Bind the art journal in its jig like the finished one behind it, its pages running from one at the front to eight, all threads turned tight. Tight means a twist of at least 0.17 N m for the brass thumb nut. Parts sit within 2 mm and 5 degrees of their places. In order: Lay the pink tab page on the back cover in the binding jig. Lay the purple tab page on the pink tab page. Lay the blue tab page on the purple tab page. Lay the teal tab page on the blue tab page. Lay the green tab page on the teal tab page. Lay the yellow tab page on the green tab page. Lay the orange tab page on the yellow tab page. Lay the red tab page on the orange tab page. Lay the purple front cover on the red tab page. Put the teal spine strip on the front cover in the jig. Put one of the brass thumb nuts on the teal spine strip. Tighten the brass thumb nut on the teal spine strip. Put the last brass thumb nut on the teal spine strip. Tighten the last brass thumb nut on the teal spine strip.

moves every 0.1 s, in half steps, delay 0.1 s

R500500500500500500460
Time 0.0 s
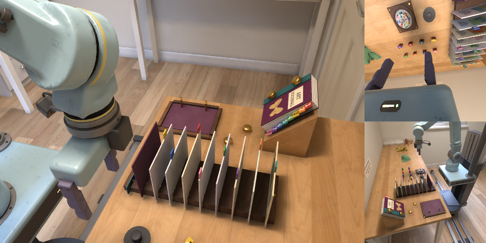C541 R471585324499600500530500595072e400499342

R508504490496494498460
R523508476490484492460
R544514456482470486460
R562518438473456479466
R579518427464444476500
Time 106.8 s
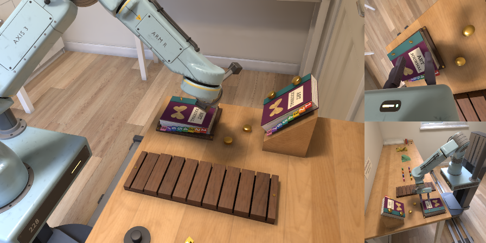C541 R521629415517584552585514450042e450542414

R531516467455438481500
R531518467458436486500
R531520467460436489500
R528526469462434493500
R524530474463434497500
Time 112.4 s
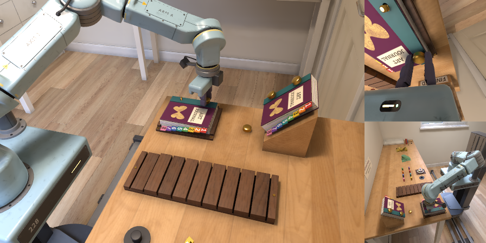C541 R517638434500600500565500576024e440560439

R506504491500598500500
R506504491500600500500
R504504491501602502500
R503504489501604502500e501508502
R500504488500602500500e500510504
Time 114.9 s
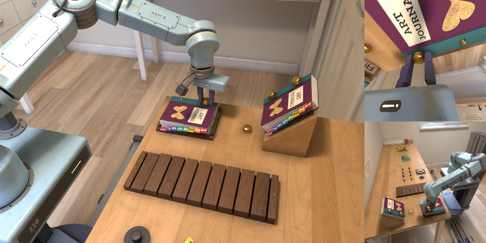C541 R513639433500600500421500561024e435563443

R503502505501560502500
R501502502501534502500
R500502500501512502500
hold
hold
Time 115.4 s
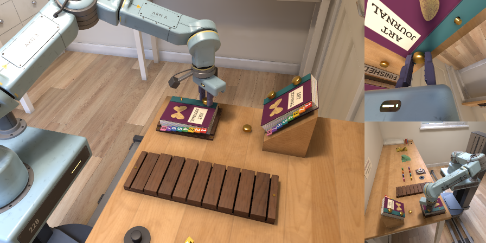C541 R513639434500600500442500582024e435563443

R498502501501500502510
R498502501501500502507
hold
hold
R500498500500496500500
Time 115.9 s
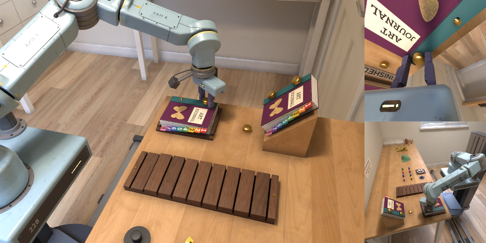C541 R513639434500600500442500582031e436563443

R497498499500474500500e494504506
R493498500500448500500
R493500497499428498500
R495500492501416497500
R495500489500410500500
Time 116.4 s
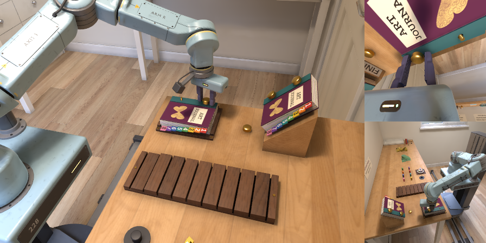C541 R512639433500600500409500542031e434562443

R497500488500408500500e501496497
R500500488500408500500e502500499
R502500487502406499500e503500498
R504500488502406499500
R505500490499406498500
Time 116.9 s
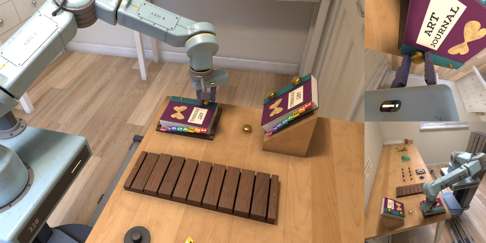C541 R512639430500600500410500457031e435562442

R506500491499404498500
R509500492500402500500
R512500493500402500500e512502493
R512500497502402499500e511506495
R513500499502400499500
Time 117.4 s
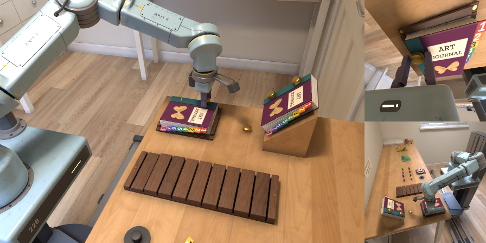C541 R514639428500600500481500402031e438562441

R514500500500400500500
R511500503499400498500
R510500505499400498500
R510498508500398500500e508504495
R511500510500396500500e507504496
